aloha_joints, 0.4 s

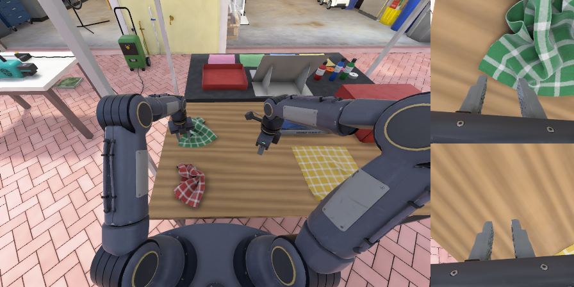R joints -6 23 2 103 -24 59 -39, 445 -196 152, 0 1 -100, 87 -50 0, 24. L joints -14 55 -16 71 -8 58 27, 590 163 54, 0 0 -100, 32 -95 0, 40. Torso joints 466. Base. Head 0 52. Camera 49 0 693, 62 0 -78, 0 -100 0
[-0.250, 0.951, -0.284, 1.233, -0.141, 1.009, 0.479, 0.37, -0.110, 0.402, 0.031, 1.790, -0.414, 1.038, -0.683, 0.22, 0.466, 0.000, 0.000, 0.000, -0.001, 0.900]

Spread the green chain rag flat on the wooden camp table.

[-0.209, 0.944, -0.215, 1.259, -0.207, 0.989, 0.220, 0.37, -0.110, 0.402, 0.031, 1.790, -0.414, 1.038, -0.683, 0.22, 0.466, 0.000, 0.000, 0.000, -0.001, 0.900]
